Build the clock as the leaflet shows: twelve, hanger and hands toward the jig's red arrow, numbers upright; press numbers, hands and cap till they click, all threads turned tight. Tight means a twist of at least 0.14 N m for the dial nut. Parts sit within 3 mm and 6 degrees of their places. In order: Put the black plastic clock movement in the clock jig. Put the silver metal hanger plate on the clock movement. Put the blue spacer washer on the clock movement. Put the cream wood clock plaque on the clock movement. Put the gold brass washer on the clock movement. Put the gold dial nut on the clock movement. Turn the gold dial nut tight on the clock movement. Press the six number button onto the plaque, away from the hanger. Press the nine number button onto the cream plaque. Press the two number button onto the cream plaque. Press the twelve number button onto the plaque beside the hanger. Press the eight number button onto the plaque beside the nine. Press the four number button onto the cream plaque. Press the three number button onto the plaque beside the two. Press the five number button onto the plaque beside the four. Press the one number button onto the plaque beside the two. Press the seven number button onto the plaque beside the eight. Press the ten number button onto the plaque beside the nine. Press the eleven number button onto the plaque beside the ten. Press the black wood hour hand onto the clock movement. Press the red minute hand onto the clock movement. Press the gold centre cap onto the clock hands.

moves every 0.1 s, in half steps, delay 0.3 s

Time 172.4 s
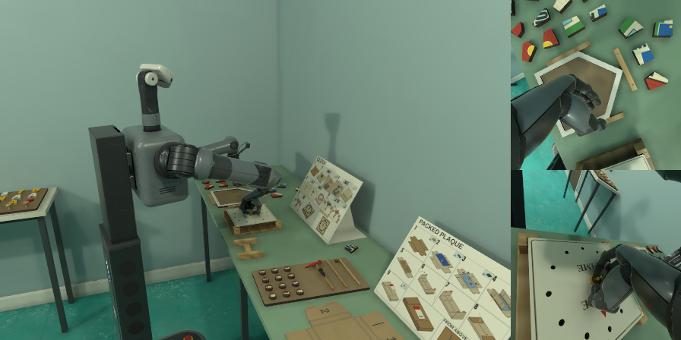C519 R485703671499600494420503560006t517529607i525561607m506544571r487540563e497621581 L475686740542570443528430435029t517476624i526431625m506430625r485430621e383643705

R500498500502552502500m500500497
R498498500502530500500t502505498m500500497r500501498e509478491
R498500500502510500500
hold
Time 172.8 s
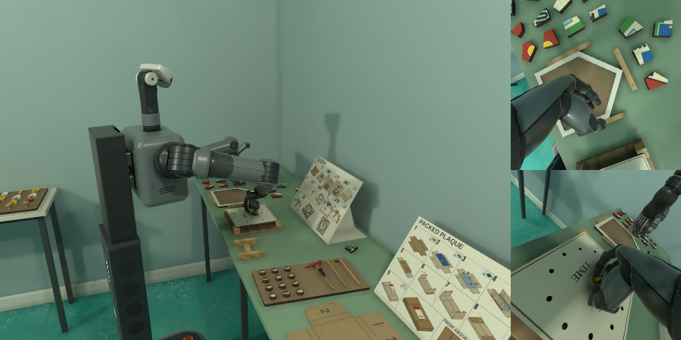C519 R486703671496600496460502592006t516529607i525560608m506544567r487540559e502615572 L475686740542570443528430435029t517476624i526431625m506430625r485430621e383643705

R498500500t502506498m500501498r500501499
Rt502504499i500497499m500501499
Rt501501500i500499500
R498500500500496500500t500499500i500501500m500499501r500499501
R498500500500482498500t500499500i500501500
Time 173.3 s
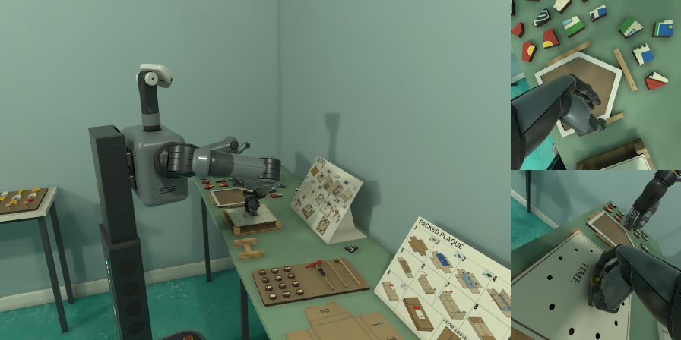C519 R486703671495600497464501593007t516529607i525560608m506545564r487542557e503614571 L475686740542571443529430435029t517476624i526431625m506430625r485430621e383643705

R498500502500464498500t500498500i500502500
R500500502498442498500t500497500i500502499e479546521
R500498502498424498500t500495500i500504500
R498500498500414500500
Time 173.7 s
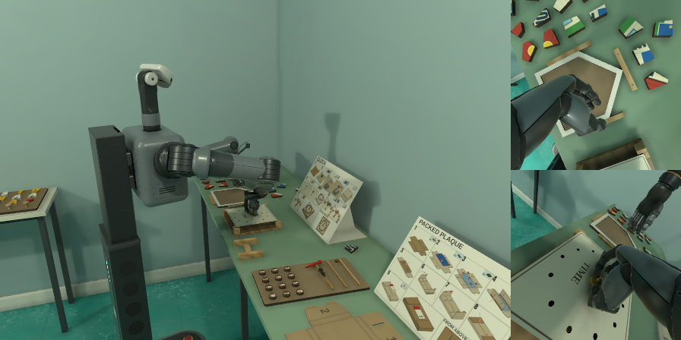C519 R485703671496600497452501588009t516528608i525562609m506544565r487541558e502615573 L475686740542571443529430435029t517476624i526431625m506430625r485430621e383643705

R496498501500412500500t500499500i500504501m500500504r500500503
R496500499498414500500t501501500m500500506r500499505
R496500499498418500500m500500506r500499506
R496500499498430498500m500500506r500500505
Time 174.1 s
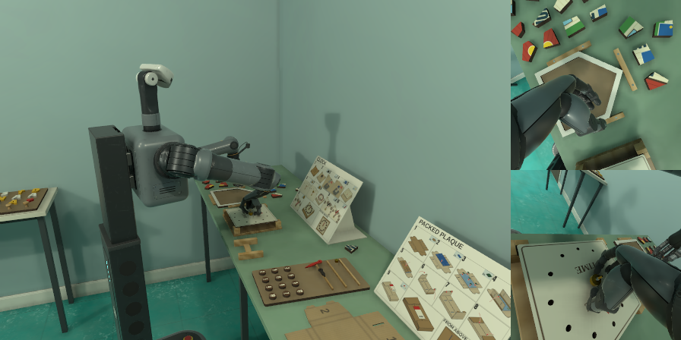C519 R485703671499600496410501544015t516523608i526566609m506543565r487541559e494623585 L475686740542571443529430435029t517476624i526431625m506430625r485430621e383643705

R498500498498446498500
R500498498498470498500m500500503r500500502
Rr500500501
Rr500500501
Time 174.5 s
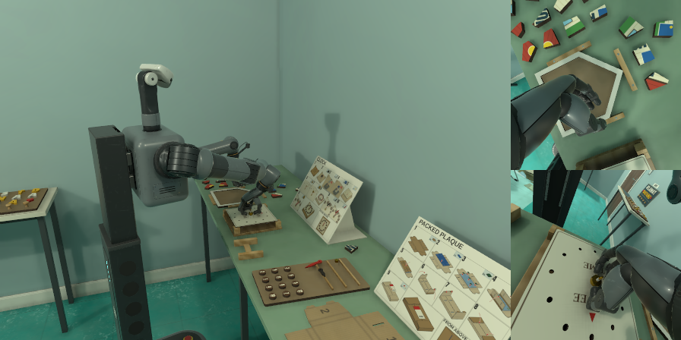C519 R484703671501600496400501494014t517524608i526568609m506543573r487540565e480623602 L475687740542571443529430435029t517476624i526431625m506430625r485430621e383643705

hold
Rt500503500i500497500
Rt500505500i499495500
R500500502
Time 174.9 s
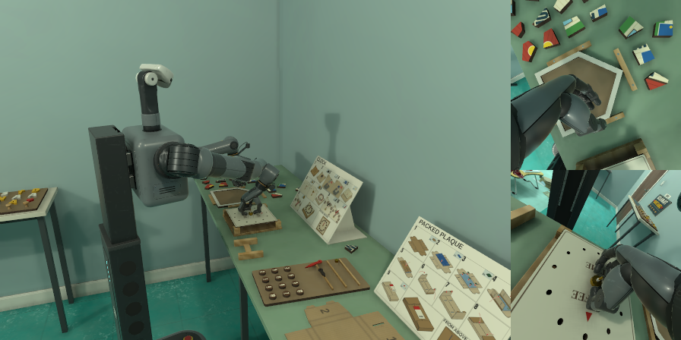C519 R484703671502600495401501490014t517524608i526568609m506543574r487540567e479622604 L475686740542571443529430435029t517476624i526431625m506430625r485430621e383643705

Rt500501500i500498500
R500500500500504500500t500500499i500499499r500500499
R500500500500520500500t501502498i500497498m500500497r500500497e532498471
R502500500502540500500t501504498i500496497
